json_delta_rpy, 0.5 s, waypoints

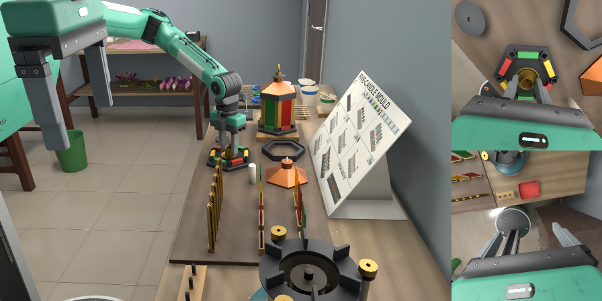R 404 -297 433, 0 0 -100, 0 -100 0, 110. L 512 371 55, 1 -1 -100, 79 -62 1, 36. Base. Camera 594 -660 575, -8 89 -45, 100 7 -3

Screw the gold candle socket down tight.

{"right": {"position": {"x": 0.0, "y": 0.1, "z": 0.0}}, "left": {"position": {"x": 0.2, "y": -0.3, "z": 0.5}, "rotation": {"roll": -0.1, "pitch": 0.1, "yaw": 27.9}, "grip": 0.00}, "base": {"forward": 0.0, "left": 0.1, "turn_left": 0.0}}
